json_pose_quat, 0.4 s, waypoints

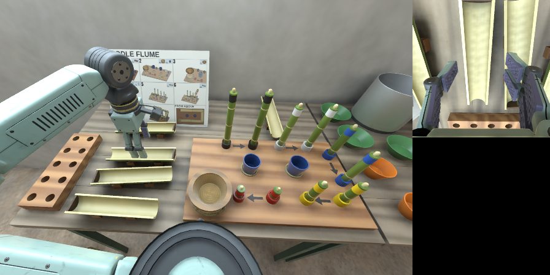R 598 142 111, 0 1 -100, -98 17 0, 70. Base. Head -8 48. Camera 234 -11 518, 66 -9 -74, -14 -99 0
{"arm": {"position": [0.598, 0.142, 0.111], "rotation": [0.005, -0.643, 0.766, 0.003], "gripper": 0.070}, "base": [0.000, 0.000, 0.000], "head": [-0.140, 0.839]}

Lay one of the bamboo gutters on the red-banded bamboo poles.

{"arm": {"position": [0.609, 0.159, 0.097], "rotation": [0.001, -0.640, 0.769, -0.001]}}
